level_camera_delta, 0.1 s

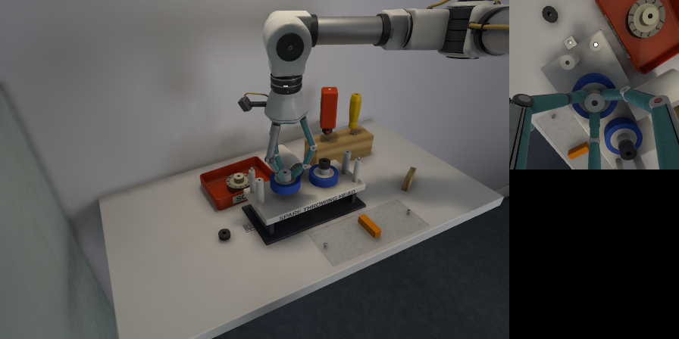R 49 457 623, 0 100 2, 59 -1 81, 21, tips 0 -17 198, 15 8 199, -14 9 199. Base. Camera 586, -3 58 81, 100 4 0

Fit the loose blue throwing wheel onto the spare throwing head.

R500506499500500500485t500513496i478488491m521490492 B500500500
